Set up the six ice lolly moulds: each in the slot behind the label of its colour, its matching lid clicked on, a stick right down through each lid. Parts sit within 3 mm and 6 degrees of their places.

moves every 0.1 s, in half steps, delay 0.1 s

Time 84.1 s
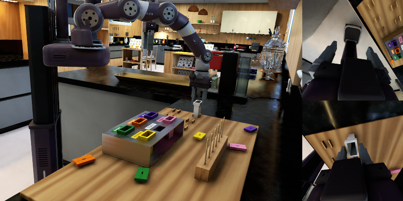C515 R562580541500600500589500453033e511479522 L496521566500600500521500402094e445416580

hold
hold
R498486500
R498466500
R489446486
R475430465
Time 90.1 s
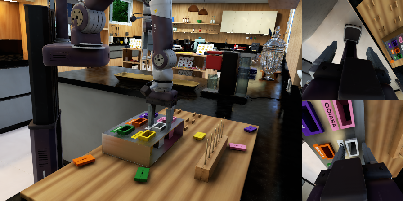C515 R512576448501600500589499454056e493451460 L496521566500600500521501402094e445417580

R557464534500502500500
R574478544500502500500
R583496548500502500500
R584510550500504500500
R583516548
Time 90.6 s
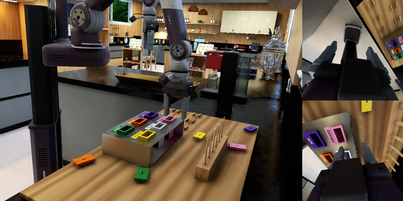C515 R533571460500600499587500451056e501453472 L496521566500600500521501402094e445417580

R581524547501502498500
R579532547501502498500
R569544541501502498500
R555552534500502498500
R531548519500502498500
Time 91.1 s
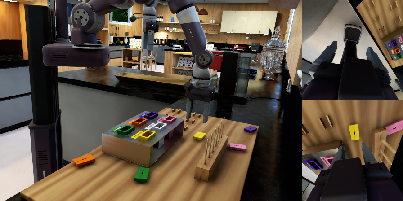C515 R551580471500600500587500450056e511469480 L496521566500600500521500402094e445417580

R510538508
R499520502
R496506501
hold
hold
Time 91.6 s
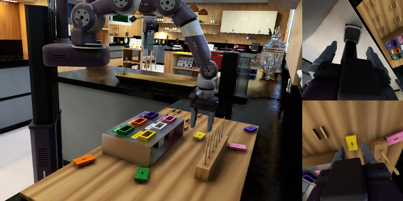C515 R554587472500600500586500449056e513474480 L496521566500600500521500402094e445417580

hold
hold
R497514503
R495528505
R497534505
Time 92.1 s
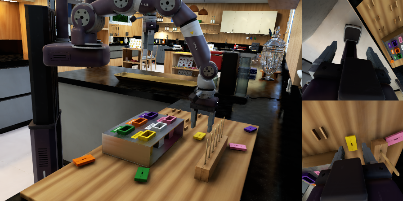C515 R554589473500600500586500449056e513477480 L496521566500600500521500402094e445417580

R499530502
R498518500
R496504501
hold
hold
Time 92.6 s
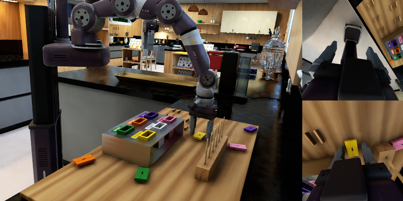C515 R554595473500600500586500449056e514481480 L496521566500600500521500402094e445417580

R498496500500502500466
hold
R499498502
hold
R496494501
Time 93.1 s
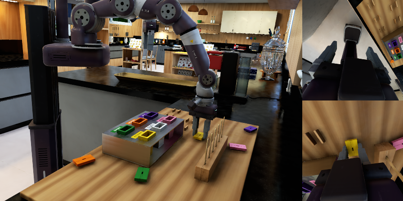C515 R554595473500600500586500449033e514481480 L496521566500600500521500402094e445417580

R496476499
R491456496
R471436480500498500500
R448426463
R431430448500498502500
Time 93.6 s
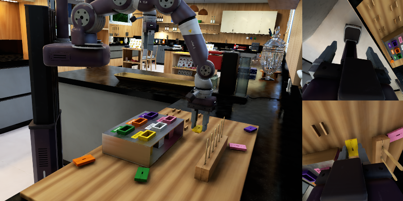C515 R548582468501600500586499449033e510467477 L496521566500600500521500402094e445417580

R422442440500498502500
R417450433500498502500
R414458432500496502500
R412466432
R412470432499498502500
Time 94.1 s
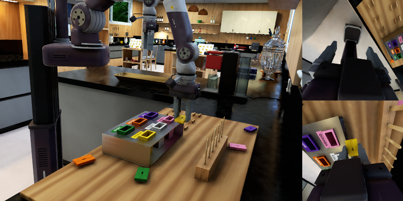C515 R527570450502600501588499452033e496451464 L496521566500600500521500402094e445417580

R410474431499498502500
R410480431499498502500
R412490430499498502500
R417502435
R445520457500498502500e479512456 Le500502500
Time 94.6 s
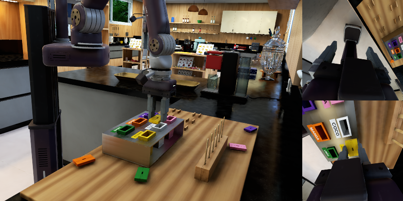C515 R505566431501600500588499453033e482446451 L496521566500600500521500402094e445417580

R474530484
R491522496498500500500
hold
hold
hold
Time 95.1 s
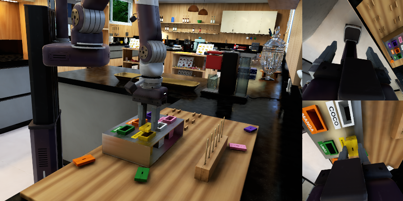C515 R502571428500600500589500454033e482449447 L496521566500600500521500402094e445417580

hold
hold
hold
hold
R498506500
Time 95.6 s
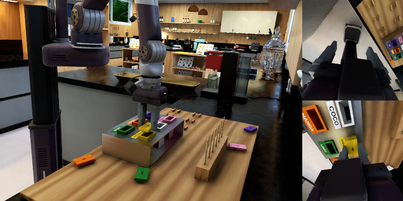C515 R502571428500600500589500454033e482449447 L496521566500600500521501402094e445417580

R498516500500498500500
R498518500
R498516500
R496516501
R497516503
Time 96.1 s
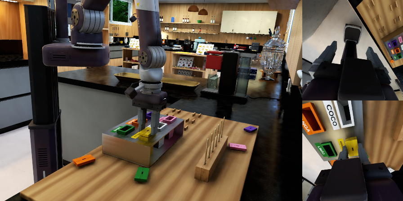C515 R502575428500600500589500454033e484453446 L496521566500600500521500402094e445417580

R497518503
R497522503
hold
hold
R497512503
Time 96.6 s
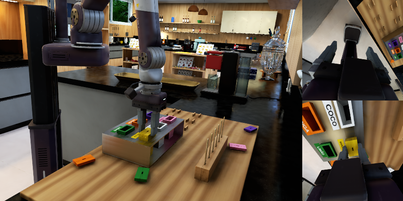C515 R502576428501600499589499454033e484454446 L495521566500600500521500402094e445417580

R497502503
R497496503
R497490503
R497488503
hold
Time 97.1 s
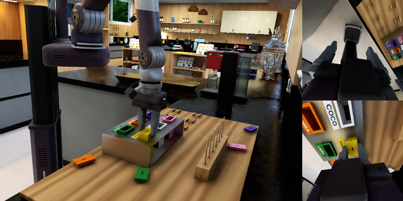C515 R501574428500600500589500454033e483452446 L496521565500600500521501402094e445417580

hold
hold
hold
hold
hold
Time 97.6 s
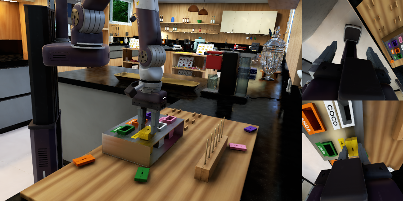C515 R501574428500600500589500454033e483452446 L496521566500600500521501402094e445417580

hold
R499504502
R498510500
R498508500
hold
hold
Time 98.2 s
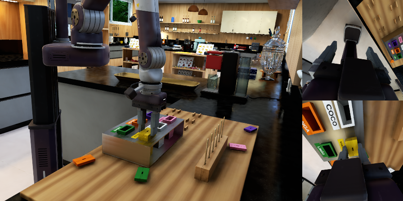C515 R501576428500600500589500454033e484453446 L496521566500600500521500402094e445417580

R499502502500500500523
hold
hold
hold
R496486499500498500500
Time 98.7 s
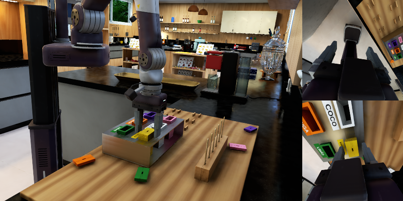C515 R501576428500600500589500454056e484454446 L496521566500600500521501402094e445417580

R497470495500496500500
R496468474500490498500
R492478440502482500500
R490500414502474500500
R490526406500470500500
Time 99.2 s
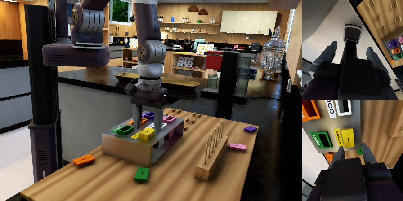C515 R500572413501600501595500469056e479453441 L496521566500600500521500402094e445417580

R490546414498472500500
R491558426498474500500
R493558450498480499500
R497548478498488499500
R497532497
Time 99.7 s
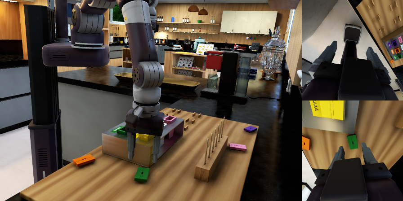C515 R499585399500600501599500487056e478470431 L496521566500600500521500402094e445417580

hold
hold
R499498502
hold
hold
R500514502500502500500
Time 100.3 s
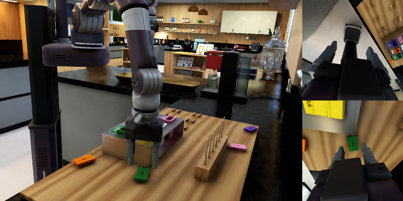C515 R499587399500600500599500487056e478471431 L496521566500600500521500402094e445417580

R500528502
R499534502
R498530500
R497516503
hold
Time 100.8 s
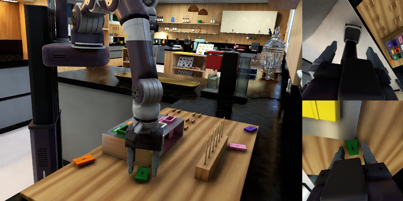C515 R499595399500600501599500486056e479478430 L496521566500600500521500402094e445417580

R499498502
hold
R498498500500502500466
hold
hold
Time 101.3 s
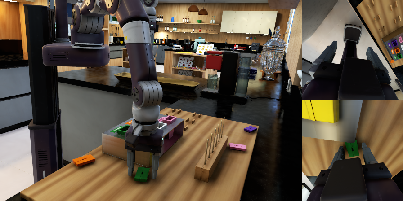C515 R499595399500600500599500485041e479478430 L496521566500600500521500402094e445417580

hold
R499494502
R499478502
R497458505498502499500
R494432512500508500500
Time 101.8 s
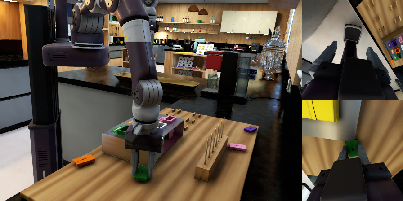C515 R500592399500600500599500485033e478474431 L496521566500600500521501402094e445417580

R490414519500512500500
R483406535500516500500
R477412552502518501500
R469426571502520501500
R464444584502520501500
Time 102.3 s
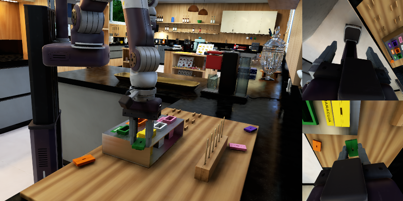C515 R496570408501600499596499472033e474451439 L496521566500600501521501402094e445417580

R462464593502518501500
R461484597502518501500
R461504595502516501500
R464518584502514500500
R477530552502508500500
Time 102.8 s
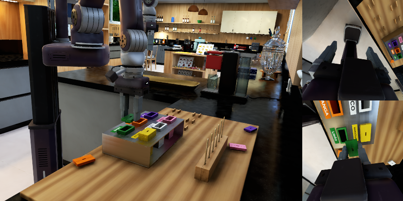C515 R486566432500600499590499456033e473442449 L495521566500600500521501402094e445417580

R489532523
R496520507
R498506500500502500500
hold
hold
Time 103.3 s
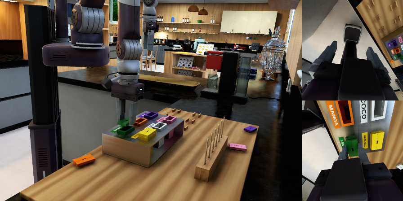C515 R484571437500600500589500454033e475446447 L496521565500600500521501402094e445417580

hold
R499498502
hold
hold
hold
R497506503
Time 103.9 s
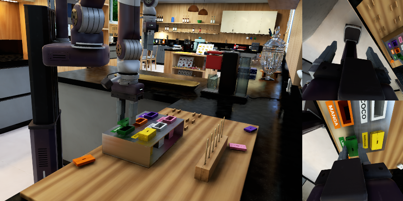C515 R484571437500600500589500453033e475446447 L496521566500600500521501402094e445417580

R497516503
R498518500
R498516500
R498516500
R499516502
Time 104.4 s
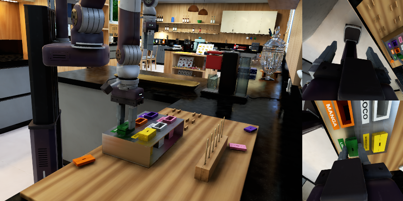C515 R484576437500600500588500453033e476450446 L496521566500600500521500402094e445417580

R499516502
R499520502
hold
hold
R499510502
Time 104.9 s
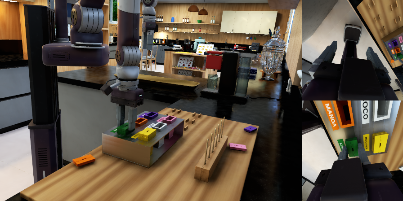C515 R484576437501600500588499453033e476450446 L495521566500600500521500402094e445417580

R499500502
R499494502
R499488502
R497486503
hold
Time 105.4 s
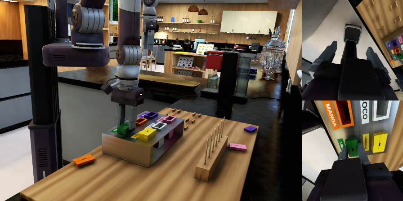C515 R483574437500600500589500453033e475449446 L496521566500600500521500402094e445417580

hold
hold
hold
hold
R500498502
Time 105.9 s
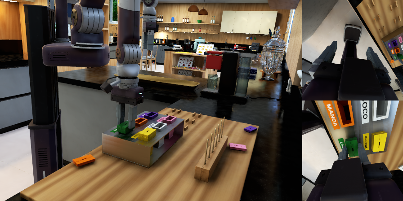C515 R484574437500600500588500453033e475449446 L496521566500600500521501402094e445417580

hold
hold
hold
hold
R498506500
R498510500
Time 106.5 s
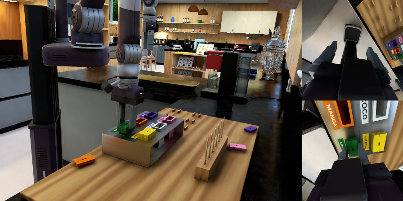C515 R484575437500600500589500453033e476449446 L496521566500600500521500402094e445417580

R499508502
hold
R499500502
hold
R499500502500500500523
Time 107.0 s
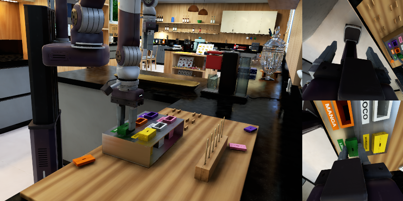C515 R484576437500600500589500454033e476450446 L495521566500600500521500402094e445417580

hold
hold
hold
R496494501
R496482499500502500500
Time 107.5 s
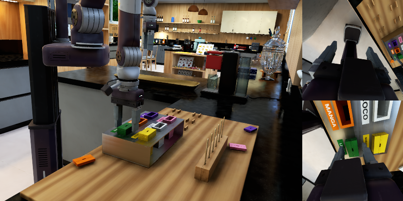C515 R484576437500600500589500454056e476450446 L496521566500600500521500402094e445417580

R488468494500506500500
R466468479500512500500
R445474459500518500500
R429494449500522500500
R423514442500524500500
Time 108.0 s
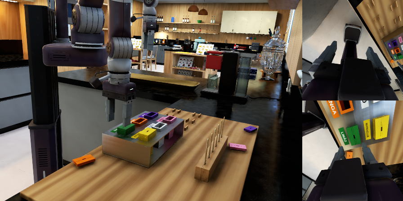C515 R471571427501600500581499441056e465445442 L496521566500600500521500402094e445417580

R423530444500526500500
R429540449500526502500
R437552457499522502500
R451558466498518500500
R471552482498512500500
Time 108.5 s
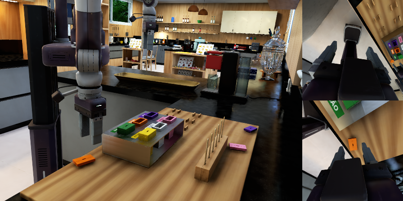C515 R456582415501600501568500427056e452457430 L495521566500600500521500402094e445417580

R489538496
R497520503
hold
hold
hold
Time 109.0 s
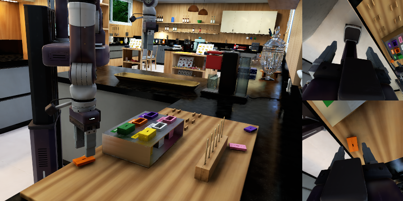C515 R455587414500600500566500425056e451462428 L495521566500600500521500402094e445417580

hold
R498516499500502500500
R495530497
R496534499
R498530500
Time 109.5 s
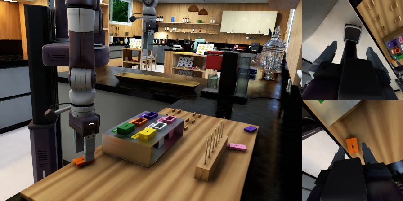C515 R454593413500600501566500425056e451467426 L495521566500600500521500402094e445417580

R499516502
hold
R500498502
hold
R500498502500500500466
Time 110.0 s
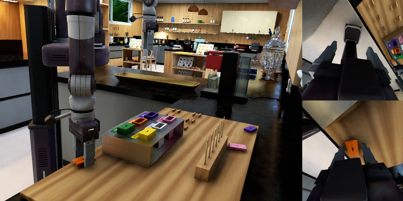C515 R454595414500600500566500425056e451469425 L495521566500600500521500402094e445417580

R498498500
hold
hold
R500494502
R501480504500498500500
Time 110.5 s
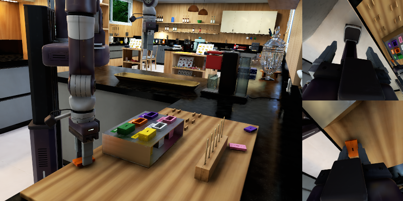C515 R454595413500600500566500425033e451469425 L495521566500600500521501402094e445417580

R501460506500496500500
R512436516500494500500
R525420529500490500500
R539420546500486500500
R553430560502482500500
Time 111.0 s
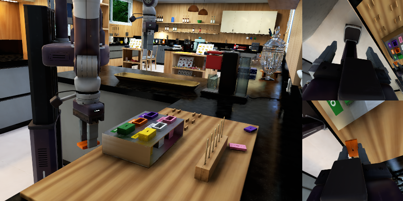C515 R459578419500600499571499430033e455453433 L495521566500600501521501402094e445417580

R561442568502482500500
R564454571502482500500e557454550 Le500502500
R569464574502482500500
R571472576502482500500
R571478576502482500500
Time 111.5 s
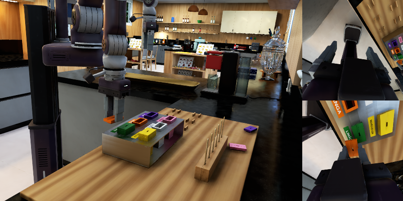C515 R477567439501600499582499443033e470441448 L496521566500600501521501402094e445417580

R573484577502484500500
R571496574500486500500
R564508565500488500500
R542520540502492500500
R520526514502496500500
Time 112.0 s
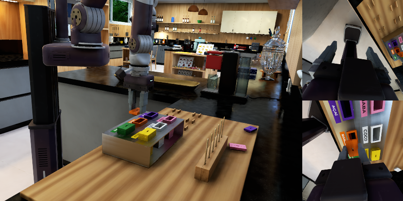C515 R494570457500600500588500453033e486443461 L496521566500600500521501402094e445417580

R505516503
hold
hold
hold
R499500502
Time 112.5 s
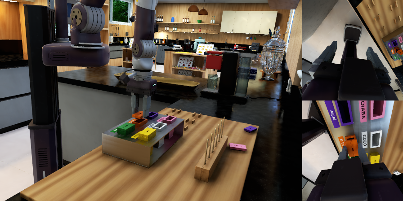C515 R494571457501600500588500453033e485445462 L495521566500600500521500402094e445417580

hold
hold
hold
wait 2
R495506505
R496514507
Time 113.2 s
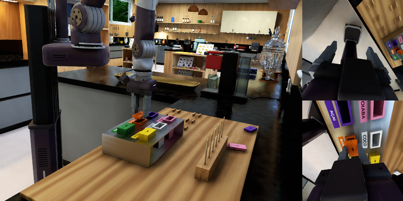C515 R494572457500600500588500453033e485446462 L496521566500600500521500402094e445417580

R497516505
R497516503
R497514503
R497514503
R499516502
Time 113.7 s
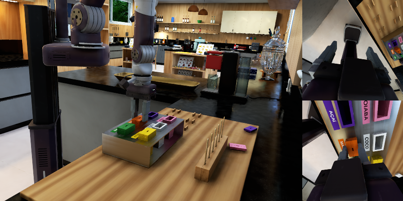C515 R494576458501600500589500453033e484450463 L495521566500600500521500402094e445417580

R499520502
R497520503
R497518503
R497510503500500502500
R497500503
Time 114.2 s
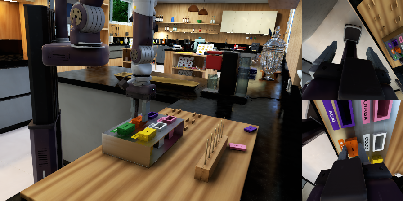C515 R494576457501600500589499454033e484450463 L495521566500600500521500402094e445417580

R497492503
R497488503
R497488503
hold
hold
